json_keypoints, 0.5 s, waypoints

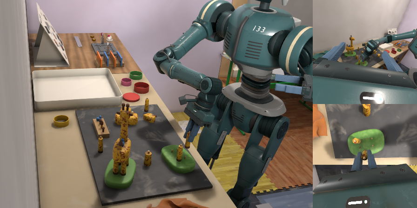R 427 75 117, 29 -6 -96, -17 -99 1, 16. L 300 296 402, 56 -83 -7, -83 -54 -13, 110. Base. Camera 1291 849 845, -59 -66 -46, -78 63 9
{"right": {"points": [392.6, 82.0, 231.6, 430.2, 92.5, 116.7, 424.2, 57.3, 117.1]}, "left": {"points": [232.9, 395.7, 410.8, 245.6, 260.8, 394.2, 353.4, 331.7, 410.6]}, "base": [0.0, 0.0, 0.000]}

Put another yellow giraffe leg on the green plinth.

{"right": {"points": [397.6, 103.9, 224.5, 434.3, 106.5, 109.9, 430.5, 86.9, 110.0]}, "left": {"points": [232.8, 395.5, 411.1, 245.5, 260.7, 394.6, 353.3, 331.5, 411.0]}, "base": [-0.6, -0.3, 0.000]}
